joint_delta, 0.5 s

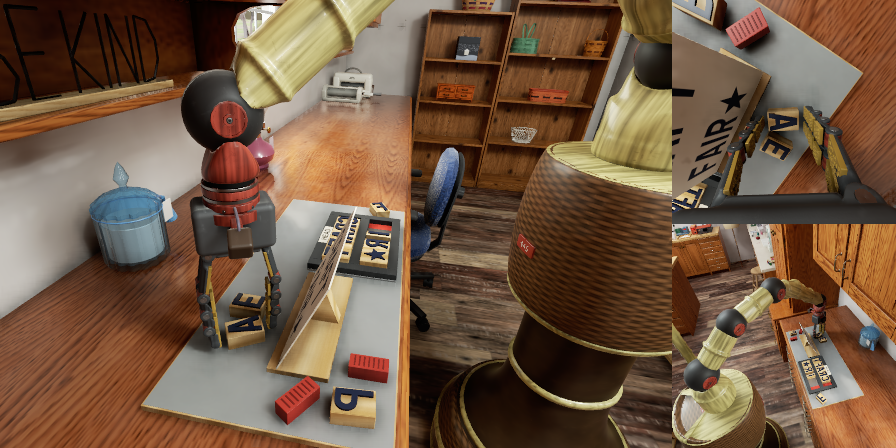R joints -19 55 16 59 0 50 91, 747 252 42, 0 0 -100, 95 31 0, 64. Torso joints 228. Camera 656 652 396, -7 -89 -45, -100 6 4

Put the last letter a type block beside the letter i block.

R500500500500499501500474
